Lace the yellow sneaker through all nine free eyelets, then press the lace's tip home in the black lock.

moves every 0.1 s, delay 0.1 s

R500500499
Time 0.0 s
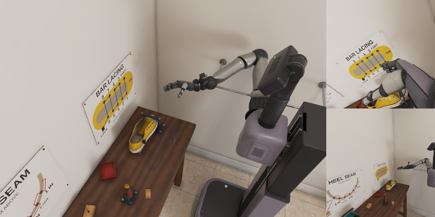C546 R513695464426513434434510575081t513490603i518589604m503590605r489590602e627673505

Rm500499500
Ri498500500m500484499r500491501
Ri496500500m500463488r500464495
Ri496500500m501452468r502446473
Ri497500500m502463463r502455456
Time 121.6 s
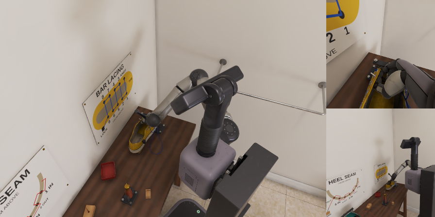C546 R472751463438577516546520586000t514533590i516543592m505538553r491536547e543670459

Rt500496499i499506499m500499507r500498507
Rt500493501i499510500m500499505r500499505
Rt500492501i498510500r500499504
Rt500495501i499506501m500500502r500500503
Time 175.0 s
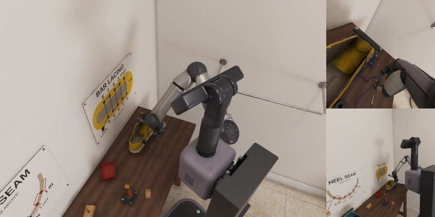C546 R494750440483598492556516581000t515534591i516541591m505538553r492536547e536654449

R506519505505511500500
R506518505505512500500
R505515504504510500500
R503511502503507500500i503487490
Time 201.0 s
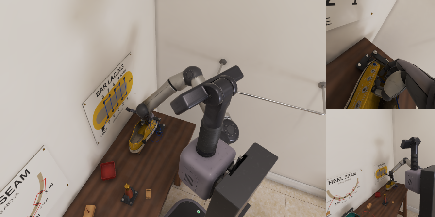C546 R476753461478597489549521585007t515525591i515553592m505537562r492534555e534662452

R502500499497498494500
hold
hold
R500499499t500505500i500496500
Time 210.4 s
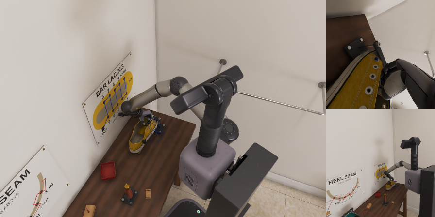C546 R481753459531590470554509583000t515530590i516541591m505537562r492533555e520671446

Rt500505500
Rt500505499
Rt500502499i500499499
Rt501507496i502493496m500500499r500500499
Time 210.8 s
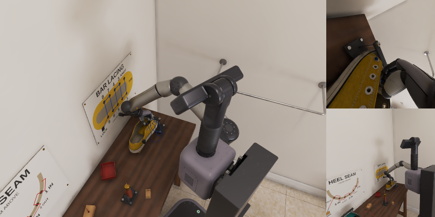C546 R481753459531590470554509583000t515532591i516542592m505537562r492533555e520671446

Rt502512492i503488491m500500497r500500497
Rt502515490i503486489
Rm500500497
Rm500500497r500500498
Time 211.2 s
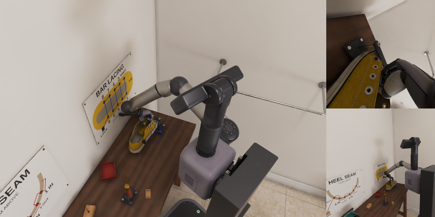C546 R481753459531590470554509583000t515533591i516540591m505537560r492534553e520671446

Rr500500498
Rm500500497r500500498
Rr500500498
Rm500500498r500500498
Rm500500498r500501498
Rm500500498r500501498
R500495499501499503500m500500498
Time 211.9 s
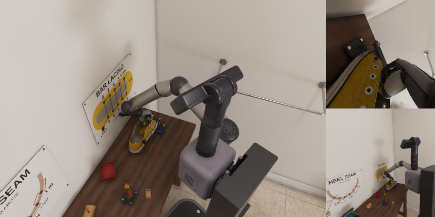C546 R481753459531590470554509583000t515533591i517540591m506537555r492534549e520671446

R500488498502496508500m500501498r500501499
R500480497503496513500r500501499
R500474495504498515500
R500471494505502514500r500501499
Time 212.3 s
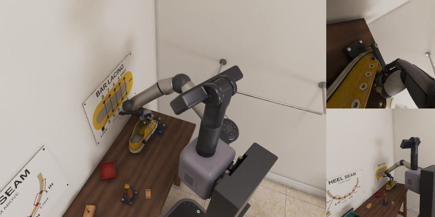C546 R481749459522594473550512586000t515533591i517540591m506538553r491535547e526664448

R500470493506504512500
R500470493506505510500
R500470493506506509500
R500472493505505507500
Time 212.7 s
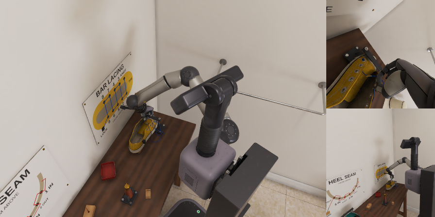C546 R481739457507598480552514584000t515533591i517540591m506538552r491536547e532656448

R500477494504504506500
R500484496503503504500
hold
hold
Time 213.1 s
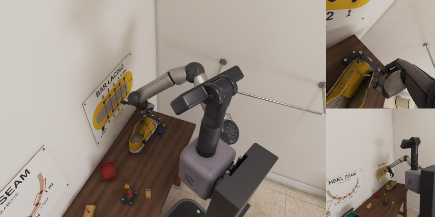C546 R480732456499599484555514582000t515533591i517540591m506538552r491536547e535652447

R500499499
hold
hold
hold
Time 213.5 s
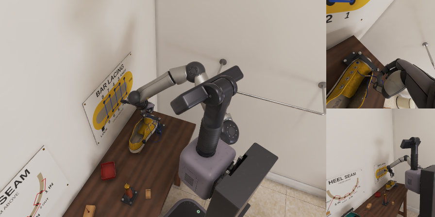C546 R480731456499599484555514582000t515533591i517540591m506538552r491536547e535652446

hold
hold
hold
hold
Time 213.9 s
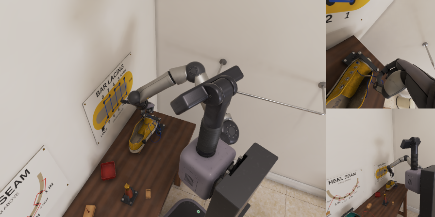C546 R480731456499599484555514582000t515533591i517540591m506538552r491536547e535652446

hold
hold
hold
R503497496500504501500
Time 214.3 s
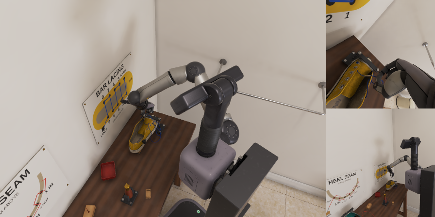C546 R480731456499599484555514582000t515533591i517540591m506538552r491536547e535652446

R507494491499509503500
R514489484498518505500
R519487479498525507500
R523489477497529506500
